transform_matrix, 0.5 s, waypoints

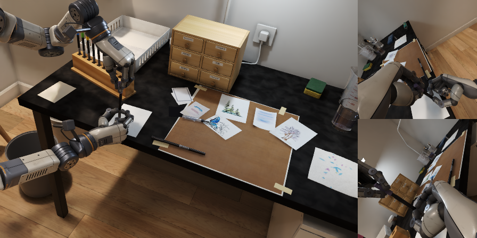R 365 324 77, -24 97 10, 97 24 1, 0, tips 18 35 107, 19 53 108, 7 45 62, -10 43 56, -22 42 51. L 359 319 167, 6 -9 -99, -100 -7 -5, 0, tips 14 -43 124, 25 -57 126, 6 -50 123, -10 -43 56, -22 -41 51. Camera 757 -354 712, -22 73 -64, 92 37 11
right matrix: 0.011 0.971 -0.240 0.365 -0.096 0.240 0.966 0.324 0.995 0.012 0.096 0.077; gripper: 0.000; thumb: 0.018 0.035 0.107; index: 0.019 0.053 0.108; middle: 0.007 0.045 0.062; ring: -0.010 0.043 0.056; little: -0.022 0.042 0.051
left matrix: 0.062 -0.996 0.059 0.359 -0.993 -0.068 -0.093 0.319 0.097 -0.053 -0.994 0.167; gripper: 0.000; thumb: 0.014 -0.043 0.124; index: 0.025 -0.057 0.126; middle: 0.006 -0.050 0.123; ring: -0.010 -0.043 0.056; little: -0.022 -0.041 0.051

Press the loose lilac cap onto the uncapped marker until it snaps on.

right matrix: 0.012 0.971 -0.239 0.365 -0.096 0.239 0.966 0.324 0.995 0.012 0.096 0.077; thumb: 0.018 0.039 0.106; index: 0.020 0.047 0.104; middle: 0.007 0.045 0.063; little: -0.021 0.042 0.051
left matrix: 0.063 -0.996 0.056 0.360 -0.993 -0.068 -0.094 0.319 0.098 -0.050 -0.994 0.165; thumb: 0.015 -0.045 0.123; index: 0.024 -0.053 0.124; middle: 0.006 -0.055 0.124; ring: -0.010 -0.042 0.058; little: -0.022 -0.041 0.052
